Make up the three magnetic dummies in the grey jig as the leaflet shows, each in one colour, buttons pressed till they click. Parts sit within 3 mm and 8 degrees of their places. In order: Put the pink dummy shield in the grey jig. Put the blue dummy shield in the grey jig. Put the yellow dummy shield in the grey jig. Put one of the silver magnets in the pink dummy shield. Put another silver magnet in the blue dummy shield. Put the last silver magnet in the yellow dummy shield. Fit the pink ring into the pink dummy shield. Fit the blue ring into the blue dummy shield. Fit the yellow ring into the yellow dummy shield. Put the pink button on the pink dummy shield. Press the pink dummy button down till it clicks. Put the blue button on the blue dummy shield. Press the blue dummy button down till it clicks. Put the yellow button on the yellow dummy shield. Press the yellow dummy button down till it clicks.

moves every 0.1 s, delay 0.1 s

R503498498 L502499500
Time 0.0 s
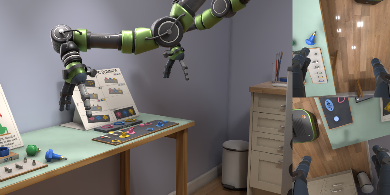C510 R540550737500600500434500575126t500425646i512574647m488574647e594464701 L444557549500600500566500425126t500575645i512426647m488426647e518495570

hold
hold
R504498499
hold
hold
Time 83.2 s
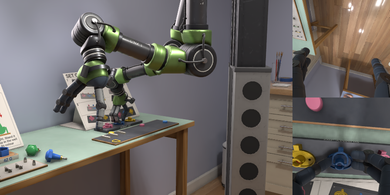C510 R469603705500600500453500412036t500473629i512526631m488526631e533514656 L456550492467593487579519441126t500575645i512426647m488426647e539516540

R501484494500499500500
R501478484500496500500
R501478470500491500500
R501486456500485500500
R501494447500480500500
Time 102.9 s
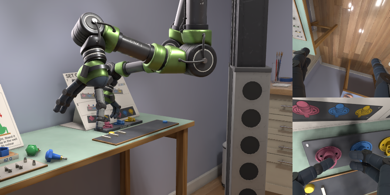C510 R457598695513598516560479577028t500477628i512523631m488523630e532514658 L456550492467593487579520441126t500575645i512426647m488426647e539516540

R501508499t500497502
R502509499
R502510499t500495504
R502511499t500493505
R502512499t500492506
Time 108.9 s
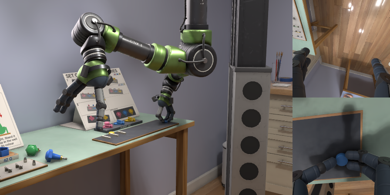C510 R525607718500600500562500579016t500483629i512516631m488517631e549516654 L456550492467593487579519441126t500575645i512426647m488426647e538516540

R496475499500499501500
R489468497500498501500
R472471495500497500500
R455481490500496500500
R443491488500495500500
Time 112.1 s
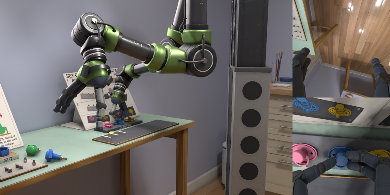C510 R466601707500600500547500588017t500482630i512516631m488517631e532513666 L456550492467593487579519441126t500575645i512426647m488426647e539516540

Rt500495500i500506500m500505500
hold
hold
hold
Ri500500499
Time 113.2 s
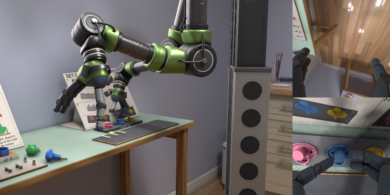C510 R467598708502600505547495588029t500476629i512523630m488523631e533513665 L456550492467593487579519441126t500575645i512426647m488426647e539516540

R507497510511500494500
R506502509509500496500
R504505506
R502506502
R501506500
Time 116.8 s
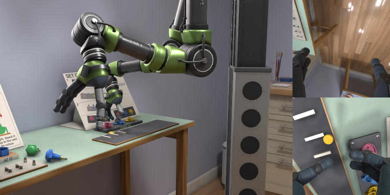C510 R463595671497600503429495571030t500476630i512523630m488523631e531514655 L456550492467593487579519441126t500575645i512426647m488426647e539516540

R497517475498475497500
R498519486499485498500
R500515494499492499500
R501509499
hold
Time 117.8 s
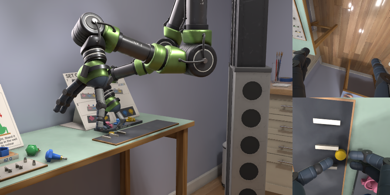C510 R462603662500600500411500546030t500476630i512523630m488523631e523512654 L456550492467593487579520441126t500575645i512426647m488426647e539516540

R501511499
hold
R501503500
hold
hold
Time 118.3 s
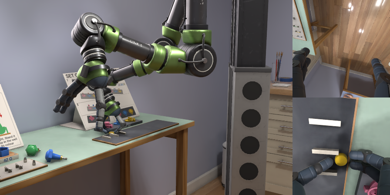C510 R461607662500600500411500546030t500476630i512523630m488523631e521512654 L456550492467593487579519441126t500575645i512426647m488426647e539516540

hold
Rt500505500i500495501m500494500
hold
Rt500505500i500495500
Rt500505500i500494500m500494500
Rt500505500i500494500m500494500
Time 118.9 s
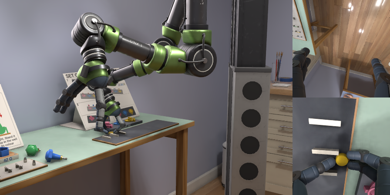C510 R462607662500600500411500546020t500481630i512518631m488518631e521512654 L456550492467593487579519441126t500575645i512426647m488426647e539516540

Rt500501500m500499500
Rt500502499i500499499m500498499
Rt500504497i500498497m500497497
Ri500498498m500497498
hold
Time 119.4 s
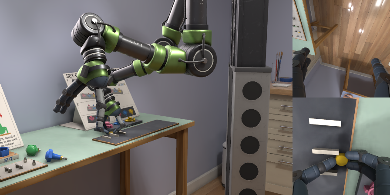C510 R462607662500600500411500546017t500482630i512516631m488516631e521512654 L456550492467593487579519441126t500575645i512426647m488426647e539516540

Rt500503499
hold
hold
R501494500
R501486501
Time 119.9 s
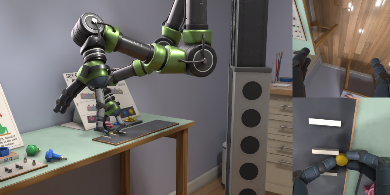C510 R462607662500600500411500546017t500482630i512516631m488516631e521512654 L456550492467593487579519441126t500575645i512426647m488426647e539516540

R502475503500497503500
R504469509501493506500
R509472522503485508500t500504498
R513480536504478508500i500497498m500496498
R515490545504472504500
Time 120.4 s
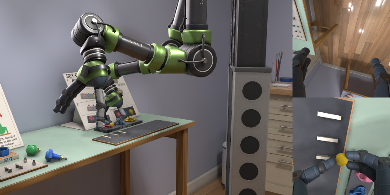C510 R463596667493600502407492536017t500482629i512516631m488516631e530514653 L456550492467593487579520441126t500575645i512426647m488426647e539516540

R515496548503469498500
R514499548501467493500
R513500547500466490500
R514500547500465491500
R514499547501465495500
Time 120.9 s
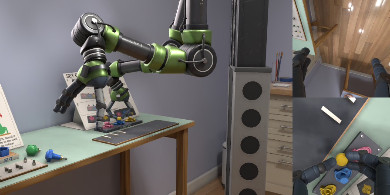C510 R469595688497600500401497488016t500483629i512516631m488516631e531514655 L456550492467593487579519441126t500575645i512426647m488426647e539516540

R516499547501465498500
R516499547501466500500
R516500548501467500500
R516500549501468500500
R514501547501473500500
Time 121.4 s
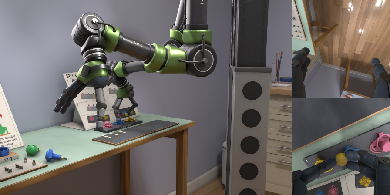C510 R476595709500600499420499440016t500483629i512516631m488516631e533514657 L456550492467593487579520441126t500575645i512426647m488426647e539516540

R513503542501478500500
R510508531501486500500
R506510519501492500500
R503508509
hold
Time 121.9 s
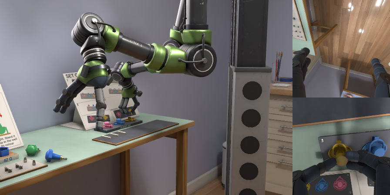C510 R480597723500600499438499421016t500483629i512516631m488516631e534514660 L456550492467593487579519441126t500575645i512426647m488426647e539516540

R501501501
hold
hold
R501503499
R501506499
R501508499
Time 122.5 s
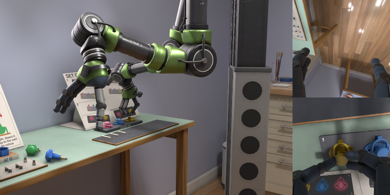C510 R480598724500600500438500421016t500483629i512516631m488516631e534514660 L456550492467593487579519441126t500575645i512426647m488426647e539516540

R501507500
hold
hold
hold
hold
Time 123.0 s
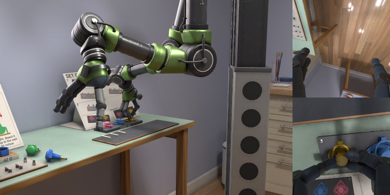C510 R480601724500600500438500421016t500483629i512516631m488516631e533514661 L456550492467593487579519441126t500575645i512426647m488426647e539516540

Rt500502499i500498499m500498499
Rt500499500i500499500m500499500
Rt500498500i500502500m500502500
Rt500497500i500503500m500503500
Rt500496500i500505500m500505500
Rt500496500i500506500m500506500
hold
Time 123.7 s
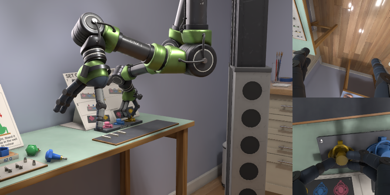C510 R480601724500600500438500421022t500479629i512519631m488519631e533514661 L456550492467593487579519441126t500575645i512426647m488426647e539516540

Rt500498500
Rm500501499
hold
R501497499500499501500
R501492499
R499489497498500502500
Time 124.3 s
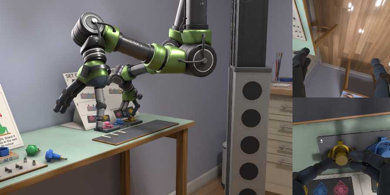C510 R480601724500600500438500421030t500476630i512523631m488523630e533514661 L456550492467593487579519441126t500575645i512426647m488426647e539516540

R496489495494500505500
R494492492491500507500
R493494490489500508500
R493497490490500508500
R495502492493500506500
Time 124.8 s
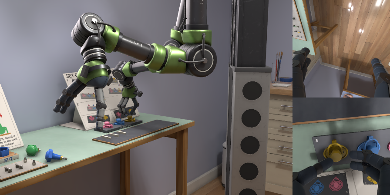C510 R478597721493599491439488421030t500476630i512523631m488523630e535514660 L456550492467593487579519441126t500575645i512426647m488426647e539516540

R497505495496500504500
R499506497
R500505499
R501506500
R501508500
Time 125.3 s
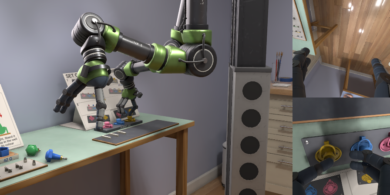C510 R476598719487598484440479423029t500477628i512523631m488523630e535514661 L456550492467593487579520441126t500575645i512426647m488426647e539516540

R501509500499500500500t500497502
R501510499t500496503
R501511499t500495504
R501512499t500494505
R501513499t500492507
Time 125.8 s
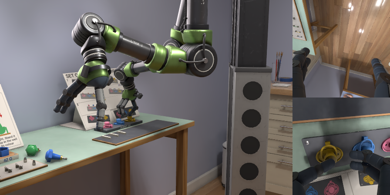C510 R476599720487598484440480423026t500480625i512523631m488523630e534514661 L456550492467593487579520441126t500575645i512426647m488426647e539516540

R501514499t500491508
Rt500489509
Rt500487509
Rt500485510
Rt500483511
Rt500482511
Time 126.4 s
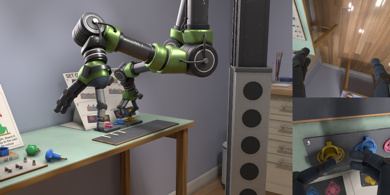C510 R477600720487598485440481423024t500482625i512523631m488523630e534514662 L457550492467593487579520441126t500575645i512426647m488426647e539516540

R500506498t500471510i500508500m500508500
R500495498t500459516i500516510m500516510
R501485499499499500500t500455518i500523516m500523516
R502480500500500499500
R505477498502500497500t500472507i500511507
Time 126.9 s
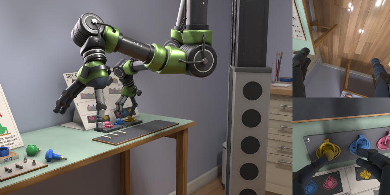C510 R476595719488598486440481422072t500452643i512542643m488542642e535514660 L456550491467593487579520441126t500575645i512426647m488426647e539516540

R505463498505500496500t500501502i500503502
R509456493508500494500t500512501m500501501
R512456489509500493500t500513500
R514464486508500493500
R512473488506500495500
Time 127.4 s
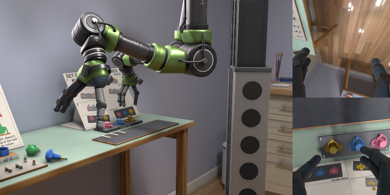C510 R479579717496600495439494421082t500449646i512548647m488548647e540515656 L456550492467593487579519441126t500575645i512426647m488426647e539516540

R509484493504500497500
R505492497502500498500
R503498499
hold
hold
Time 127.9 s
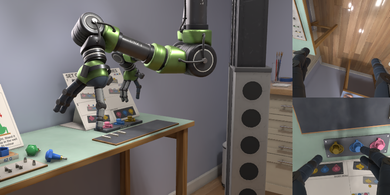C510 R482574715500600500439500421080t500450645i512548647m488548647e543516652 L456550492467593487579519441126t500575645i512426647m488426647e539516540

hold
hold
hold
hold
hold
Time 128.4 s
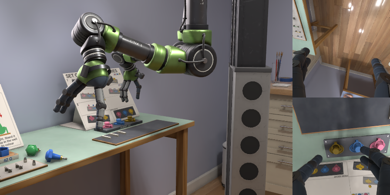C510 R482574715500600500439500421080t500450645i512548647m488548647e543516653 L456550492467593487579519441126t500575645i512426647m488426647e539516540

hold
hold
hold
hold
hold
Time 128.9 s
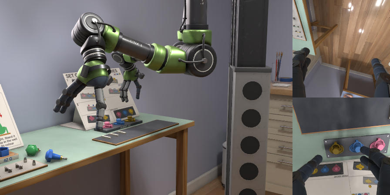C510 R482574715500600500439500421080t500450645i512548647m488548647e543516653 L456550492467593487579519441126t500575645i512426647m488426647e539516540

done
